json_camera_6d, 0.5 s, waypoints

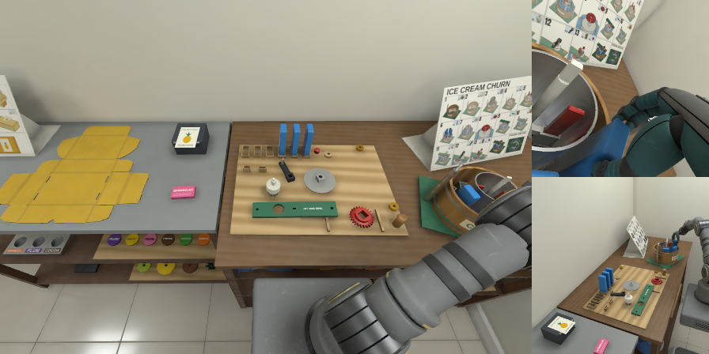R 714 68 631, 9 55 83, 75 -59 31, 43, tips 13 12 104, 20 68 105, 5 68 105. Base. Head 0 52. Camera 1542, 0 -61 -79
{"arm": {"position": [0.714, 0.068, 0.631], "rotation": [-0.659, -0.594, 0.461, 0.746, -0.591, 0.306], "gripper": 0.043, "thumb": [0.013, 0.012, 0.104], "index": [0.020, 0.068, 0.105], "middle": [0.005, 0.068, 0.105]}, "base": [0.000, 0.000, 0.000], "head": [-0.001, 0.909]}

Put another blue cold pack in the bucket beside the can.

{"arm": {"position": [0.715, 0.077, 0.642], "rotation": [-0.655, -0.596, 0.465, 0.750, -0.589, 0.300], "gripper": 0.029, "thumb": [0.015, 0.035, 0.099], "index": [0.019, 0.056, 0.103], "middle": [0.006, 0.058, 0.103]}, "base": [0.000, 0.001, 0.000], "head": [-0.003, 0.908]}
